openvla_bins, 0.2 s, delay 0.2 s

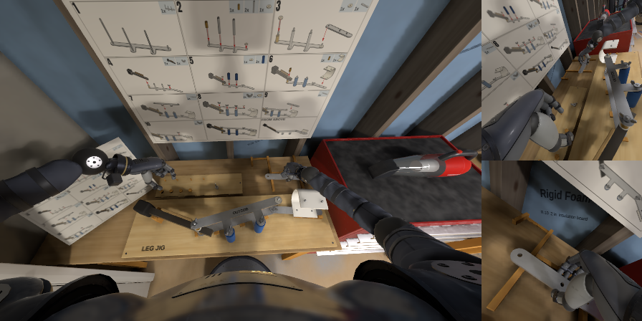R 253 86 885, -9 57 82, -4 -82 57, 29, tips 16 24 124, 21 68 126, 4 67 125, -13 67 122, -27 65 110. L -276 79 594, 21 69 69, -67 61 -41, 26, tips 15 -18 125, 15 -75 126, 6 -44 74, -10 -41 66, -21 -39 60. Base. Camera 777, 0 -59 -80

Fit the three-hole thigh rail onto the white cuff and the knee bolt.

129 117 102 128 128 128 37 128 128 128 128 128 128 128 128 128 128 128 128 128 128 128 128 128 128 128 128 128 70 128 128 128 128 128 128 128 128 128 128 128 128 128 128 128 128 128 128
